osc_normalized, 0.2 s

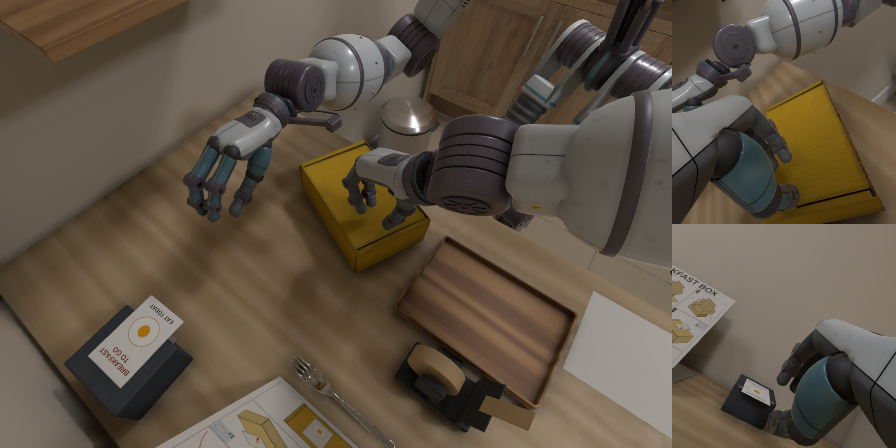R 891 -6 932, 62 36 -70, 64 29 71, 35, tips 21 30 153, 29 86 155, 6 86 154. L 664 105 896, 5 -3 -100, -17 98 -3, 30, tips 21 -32 153, 30 -83 154, 6 -83 154. Base. Camera 901 369 1381, -28 -48 -84, -86 50 0

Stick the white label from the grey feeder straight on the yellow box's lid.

[0.230, 0.159, 0.009, 0.010, -0.144, -0.054, 0.41, 0.000, 0.000, 0.000, 0.000, 0.000, 0.000, 0.000, 0.000, 0.000, 0.008, 0.004, 0.006, -0.004, 0.013, -0.021, 0.50, 0.000, 0.000, 0.000, 0.000, 0.000, 0.000, 0.000, 0.000, 0.000, 0.000, 0.000, 0.000]
